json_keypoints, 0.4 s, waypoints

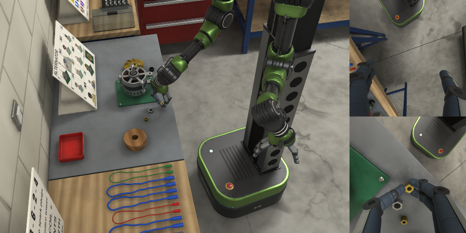R 449 -125 30, -3 4 -100, -62 78 5, 6, tips 0 -12 144, 12 11 146, -12 11 146. L 199 481 256, 0 0 -100, -81 59 0, 126, tips 0 75 145, 12 -74 147, -12 -74 147. Base. Camera 798 1129 1439, -20 -62 -76, -94 34 -3
{"right": {"points": [452.4, -129.5, 150.0, 456.9, -135.3, 29.5, 440.5, -114.8, 30.7], "thumb": [0.0, -12.3, 144.1], "index": [11.5, 11.1, 146.1], "middle": [-11.5, 11.2, 146.2]}, "left": {"points": [199.0, 481.5, 376.0, 140.1, 524.3, 255.8, 258.1, 438.3, 256.1], "thumb": [0.0, 75.2, 145.4], "index": [11.5, -74.1, 146.5], "middle": [-11.5, -74.1, 146.5]}, "base": [0.0, 0.0, 0.000]}

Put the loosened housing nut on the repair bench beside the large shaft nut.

{"right": {"points": [452.2, -129.8, 136.6, 456.8, -135.2, 16.1, 440.5, -114.8, 17.4], "thumb": [0.0, -13.5, 144.3], "index": [11.5, 12.1, 146.2], "middle": [-11.5, 12.1, 146.2]}, "left": {"points": [198.7, 482.2, 375.9, 139.8, 524.4, 255.5, 258.0, 438.6, 256.2]}, "base": [0.3, -0.2, 0.000]}
